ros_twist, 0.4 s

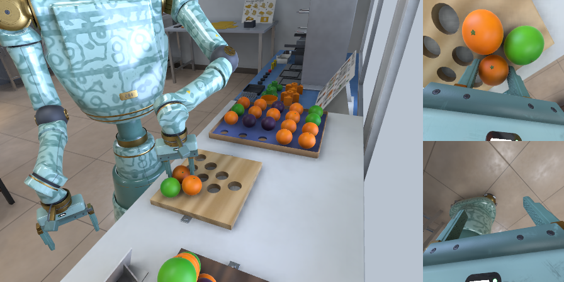R 360 -283 767, 0 0 -100, 0 -100 0, 110. L 425 43 887, 0 0 -100, -36 -93 0, 53. Base. Camera 1024 -159 1385, -75 39 -53, 49 87 -6

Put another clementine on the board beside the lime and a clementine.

right_twist: {linear: {x: 0.000, y: 0.000, z: 0.000}, angular: {x: 0.00, y: 0.00, z: 0.00}}
right_gripper: {position: 0.110}
left_twist: {linear: {x: 0.000, y: 0.000, z: 0.005}, angular: {x: 0.00, y: 0.00, z: 0.00}}
left_gripper: {position: 0.068}
cmd_vel: {linear: {x: 0.000, y: 0.000}, angular: {z: 0.000}}
